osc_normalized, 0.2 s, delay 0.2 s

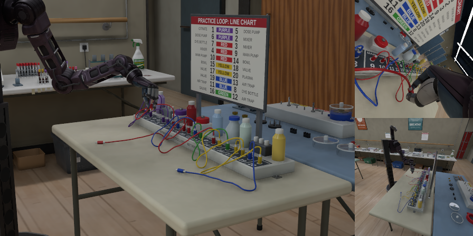R 158 -608 164, -24 -17 -96, -7 -98 19, 2, tips 13 29 104, 13 49 106, 6 38 53, -9 36 47, -18 35 43. Base. Camera -1534 -1195 526, 94 27 -22, 28 -96 0

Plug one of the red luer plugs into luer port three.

[0.000, 0.000, 0.000, 0.000, 0.000, 0.000, 1.00, 0.000, 0.000, 0.000, 0.000, 0.000, 0.000, 0.000, 0.000, 0.000, 0.000, 0.000, 0.000, 0.000, 0.000, 0.000, 0.000, 0.000, 0.006]
